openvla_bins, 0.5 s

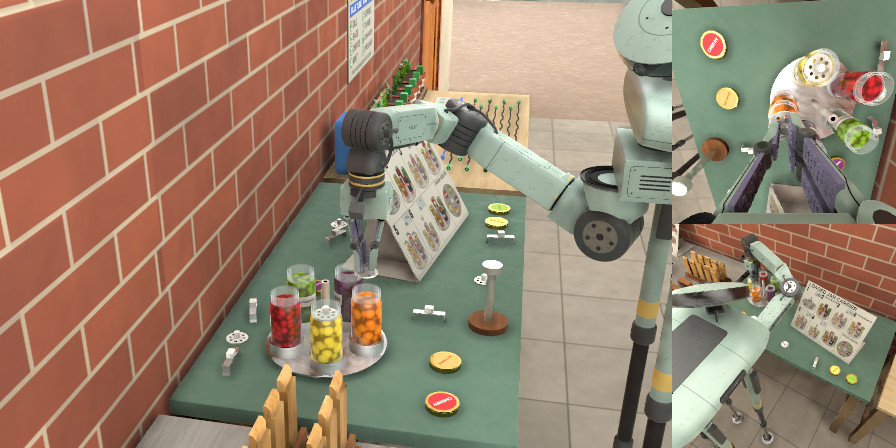R 56 65 1472, 1 92 40, -96 -10 26, 9. Base. Camera 848, -1 -92 -40

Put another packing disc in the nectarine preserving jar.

129 142 134 128 128 128 0 128 128 128
